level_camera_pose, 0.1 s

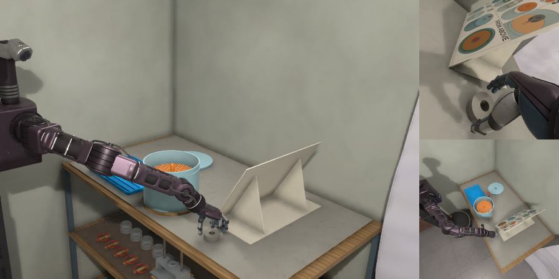R 36 795 1268, 5 100 1, 97 -5 24, 66, tips 13 0 105, 20 79 105, 5 80 105, -8 34 56, -18 33 50. Base. Camera 835, 1 34 94, 100 -4 0
R509699567505600501597495524066t500500500i500500500m500500500r500500500l500500500 B500500500

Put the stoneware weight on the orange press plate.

R509702567506600501597494524059t500504500i500495500m500495500r500500499
